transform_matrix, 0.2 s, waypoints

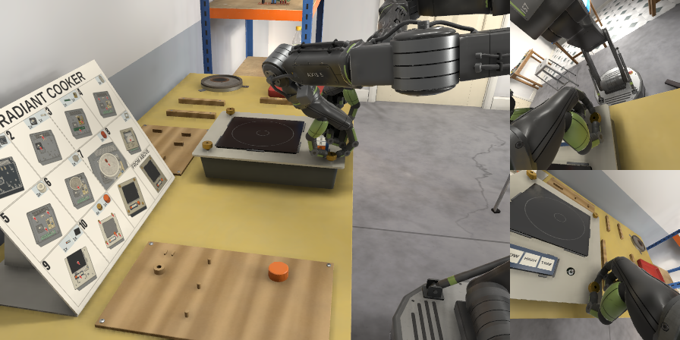R 465 -108 65, 0 1 -100, 93 -35 0, 8, tips 17 31 106, 18 62 108, 6 45 63, -10 43 56, -22 42 51. L 469 104 67, 1 2 -100, 95 32 1, 7, tips 17 -32 106, 18 -63 108, 7 -45 63, -10 -43 56, -22 -42 51. Base. Camera 462 985 506, 17 -87 -47, -98 -19 0
right matrix: 0.355 0.935 0.000 0.465 0.935 -0.355 0.010 -0.108 0.010 -0.003 -1.000 0.065; gripper: 0.008; thumb: 0.017 0.031 0.106; index: 0.018 0.062 0.108; middle: 0.006 0.045 0.063; ring: -0.010 0.043 0.056; little: -0.022 0.042 0.051
left matrix: -0.324 0.946 0.007 0.469 0.946 0.324 0.021 0.104 0.018 0.013 -1.000 0.067; gripper: 0.007; thumb: 0.017 -0.032 0.106; index: 0.018 -0.063 0.108; middle: 0.007 -0.045 0.063; ring: -0.010 -0.043 0.056; little: -0.022 -0.042 0.051
base: 0.000 0.000 0.000

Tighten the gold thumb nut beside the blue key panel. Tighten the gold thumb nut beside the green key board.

right matrix: 0.458 0.889 -0.007 0.465 0.889 -0.458 0.001 -0.109 -0.003 -0.006 -1.000 0.064; gripper: 0.000; thumb: 0.017 0.034 0.104; index: 0.019 0.056 0.105; middle: 0.006 0.045 0.062; ring: -0.010 0.044 0.056; little: -0.021 0.042 0.051
left matrix: -0.225 0.974 0.014 0.470 0.974 0.224 0.027 0.106 0.023 0.019 -1.000 0.067; gripper: 0.000; thumb: 0.016 -0.033 0.105; index: 0.020 -0.054 0.104; middle: 0.007 -0.045 0.062; ring: -0.010 -0.044 0.056
